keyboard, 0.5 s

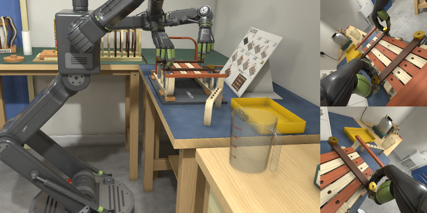R 35 293 1395, -1 100 0, 44 0 -90, 20, tips 16 30 124, 24 64 125, 6 65 125, -10 40 63, -21 39 56. L 206 292 1591, 0 100 1, 6 -1 100, 20, tips 14 -29 124, 24 -64 125, 6 -63 125, -10 -40 63, -21 -40 57. Base. Camera 1264, 1 33 95, 100 -4 0

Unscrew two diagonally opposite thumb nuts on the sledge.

R> a1 f1 s1 i1 q43 x15 thumb -2 -3 2 index 1 1 1 middle 0 2 0 ring 0 1 -5 little -1 1 -3 L> a1 q44 x15 ring 0 0 -4 little 0 0 -2
